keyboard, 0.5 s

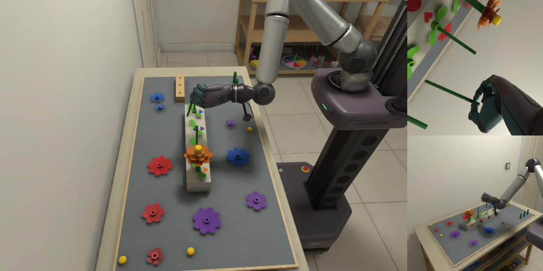R -24 579 770, -74 10 66, -67 0 -75, 0, tips 18 35 107, 19 53 108, 6 44 67, -10 42 60, -21 40 54. Base. Camera 819, 1 72 70, 100 -2 0

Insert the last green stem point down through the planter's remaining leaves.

> d1 f9 k8 l9
